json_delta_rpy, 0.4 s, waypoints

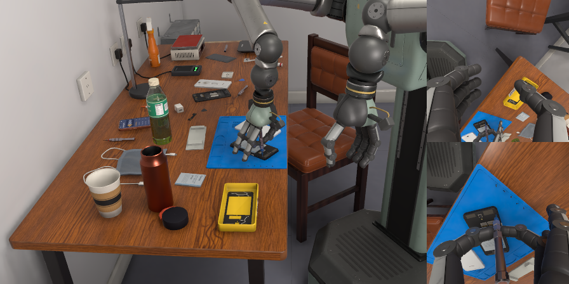R 466 -95 58, 2 -11 -99, 98 18 0, 5, tips 0 -13 129, 23 81 144, 0 10 131, -23 81 144. L 472 292 216, 18 0 -98, 98 -1 18, 52, tips 0 36 145, 23 -34 146, 0 -34 146, -23 -34 146. Base. Camera 1056 971 770, -33 -80 -49, -90 42 -8

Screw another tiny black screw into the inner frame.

{"right": {"position": {"x": 0.0, "y": 0.0, "z": 6.0}, "rotation": {"roll": -0.1, "pitch": 0.0, "yaw": 0.0}, "grip": 0.00, "thumb": {"thumb_x": 0.0, "thumb_y": 21.1, "thumb_z": -15.8}, "index": {"index_x": 0.0, "index_y": 0.5, "index_z": -0.4}, "middle": {"middle_x": 0.0, "middle_y": -33.1, "middle_z": -32.8}, "ring": {"ring_x": 0.0, "ring_y": 0.5, "ring_z": -0.4}}, "left": {"position": {"x": -0.2, "y": -0.3, "z": 0.3}, "thumb": {"thumb_x": 0.0, "thumb_y": 0.1, "thumb_z": -0.1}, "index": {"index_x": 0.0, "index_y": -0.1, "index_z": -0.1}, "middle": {"middle_x": 0.0, "middle_y": 0.2, "middle_z": 0.1}, "ring": {"ring_x": 0.0, "ring_y": 0.2, "ring_z": 0.5}}, "base": {"forward": 0.1, "left": 0.0, "turn_left": 0.0}}
